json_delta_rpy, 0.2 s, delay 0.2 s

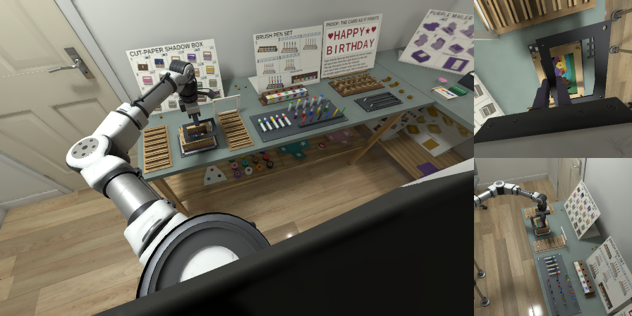R 825 -43 106, 1 -2 -100, -100 2 -1, 15. Base. Camera 238 -24 638, 54 -19 -82, -33 -94 0

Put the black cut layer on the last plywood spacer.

{"arm": {"position": {"x": 12.8, "y": 9.6, "z": -6.6}, "grip": 0.00}}
